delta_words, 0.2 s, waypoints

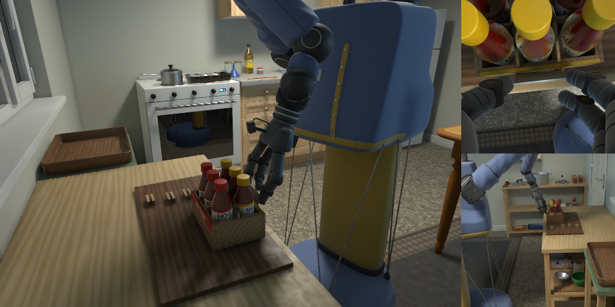R 60 349 689, -34 93 -11, -20 4 98, 62, tips 0 -43 177, 15 44 178, -15 38 178. Base. Camera 443, -1 35 94, 100 3 0

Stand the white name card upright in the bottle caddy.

R left 1 down 2 away 1 tipnear 1 ccw 1 tipleft 1 close 15t500505499i500493499m500500500 B500500500
